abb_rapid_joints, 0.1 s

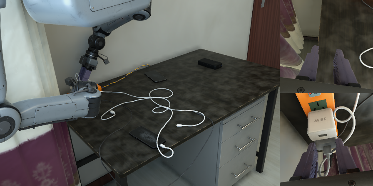R joints 26 44 -34 57 -63 -1 5, 490 -371 839, 20 49 -85, -92 39 0, 35. L joints 12 10 -99 90 56 -50 -157, 265 -108 845, 63 -29 -72, -42 -91 0, 30. Torso joints 572. Base. Camera -470 518 1380, 50 -74 -45, -84 -54 -7
T_ROB_R: MoveAbsJ [25.7,44.4,-33.7,56.7,-62.7,-1.3,4.9], vmax, fine, tool0;
T_ROB_R: g_MoveTo 34.7;
T_ROB_L: MoveAbsJ [11.5,9.9,-99.0,89.5,56.4,-49.9,-157.4], vmax, fine, tool0;
T_ROB_L: g_MoveTo 29.7;
Set_torso [571.7];
Set_base [0.0,0.0,0.0];

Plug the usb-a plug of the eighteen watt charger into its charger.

T_ROB_R: MoveAbsJ [24.0,47.2,-31.8,61.8,-64.3,-1.6,7.8], vmax, fine, tool0;
T_ROB_L: MoveAbsJ [11.5,9.9,-99.0,89.5,56.4,-49.9,-157.3], vmax, fine, tool0;
